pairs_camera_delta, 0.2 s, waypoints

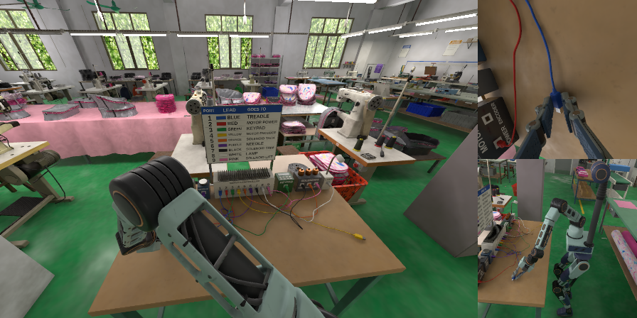R -339 355 734, -5 41 91, 7 91 -41, 18. Base. Head -6 32. Camera 721, 0 -85 -53

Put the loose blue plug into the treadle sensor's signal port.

position x=+0 y=+2 z=-5 rotation rx=-6.9 ry=+0.3 rz=-0.6 | base forward=+0 left=+1 turn_left=+0.0 | head pan=+0.4 tilt=-0.9
